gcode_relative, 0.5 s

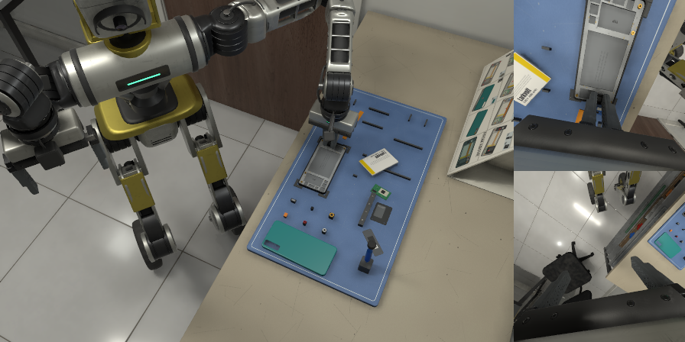R 359 -183 381, 0 0 -100, 0 100 0, 110. L 270 396 31, 0 0 -100, -77 -64 0, 10. Base. Camera 910 -45 1059, -52 19 -83, 40 92 -4

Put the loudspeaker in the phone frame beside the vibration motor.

T2 G91 G1 X0.5 Y0.1 Z-0.3 A0.0 B0.0 C0.0 S8.0
